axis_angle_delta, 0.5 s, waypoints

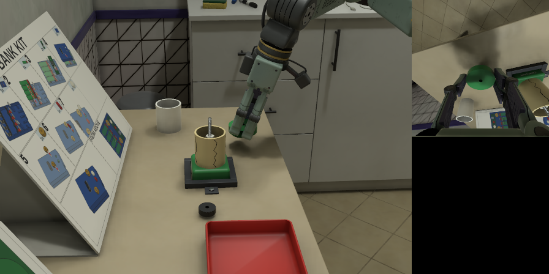R 583 -87 58, 30 -6 -95, 22 97 0, 56. Camera 659 812 474, 0 -89 -45, -100 0 -1

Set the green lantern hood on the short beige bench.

position: -0.2 -0.2 -3.1; rotation: -0.31 -0.07 -0.95 1.1; gripper: 7.0
